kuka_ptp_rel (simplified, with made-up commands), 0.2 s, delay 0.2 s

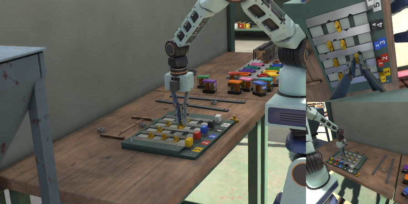R joints -63 43 -56 117 47 46 67, 437 120 962, 1 -5 -100, -100 -2 -1, 12. Torso joints 439. Base. Camera -335 1634 1539, 49 -83 -28, -87 -49 -6

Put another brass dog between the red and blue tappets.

PTP_REL {A1 0.08, A2 0.07, A3 0.17, A4 0.07, A5 0.16, A6 -0.19, A7 -0.11}
GRIP(0.0)
